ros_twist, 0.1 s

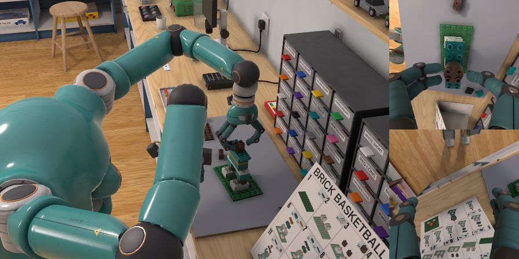R 366 -102 278, 0 1 -100, 9 100 1, 126, tips 0 -75 146, 12 74 147, -12 74 147. L 475 275 141, -2 -2 -100, 91 42 -3, 39, tips 0 29 130, 12 -27 131, -12 -27 131. Base. Camera 446 -827 955, -8 82 -57, 100 9 -1

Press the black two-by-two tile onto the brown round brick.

right_twist: {linear: {x: 0.000, y: 0.000, z: 0.000}, angular: {x: 0.00, y: 0.00, z: 0.00}}
right_gripper: {position: 0.126}
right_thumb: {thumb_x: 0.000, thumb_y: 0.000, thumb_z: 0.000}
right_index: {index_x: 0.000, index_y: 0.000, index_z: 0.000}
right_middle: {middle_x: 0.000, middle_y: 0.000, middle_z: 0.000}
left_twist: {linear: {x: 0.063, y: -0.133, z: 0.044}, angular: {x: 0.00, y: 0.00, z: 0.90}}
left_gripper: {position: 0.039}
left_thumb: {thumb_x: 0.000, thumb_y: 0.000, thumb_z: 0.000}
left_index: {index_x: 0.000, index_y: 0.000, index_z: 0.000}
left_middle: {middle_x: 0.000, middle_y: 0.000, middle_z: 0.000}
cmd_vel: {linear: {x: 0.000, y: 0.000}, angular: {z: 0.00}}
